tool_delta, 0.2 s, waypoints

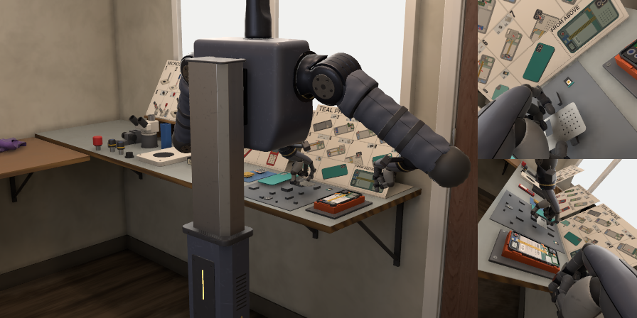R 422 557 1756, -13 95 30, -39 -33 86, 0, tips 21 44 80, 18 48 124, 6 43 74, -10 40 66, -22 39 60. L 219 621 2025, 2 100 1, -72 2 -70, 26, tips 16 -18 107, 17 -76 108, 6 -44 67, -10 -41 59, -22 -41 54. Base. Camera 1479, 0 25 97, 100 1 0

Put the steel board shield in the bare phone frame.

R499500500500500500500t500500500i500500500m500500500r500500500l500500500 L566488491500500500485t500497499i501504499m500500500r500500500l501501501 B500500500
